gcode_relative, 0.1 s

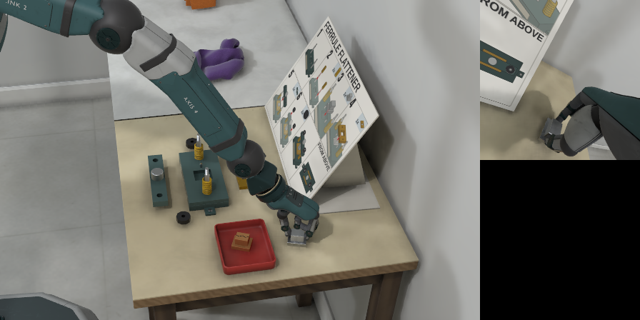R 726 -153 25, 3 7 -100, 94 -34 0, 13, tips 16 26 124, 15 63 126, 7 45 64. Base. Camera 470 -1228 1129, 9 77 -64, 99 -10 2

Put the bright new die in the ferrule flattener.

G91 G1 X0.0 Y0.0 Z0.0 A0.0 B0.0 C0.0 S0.0
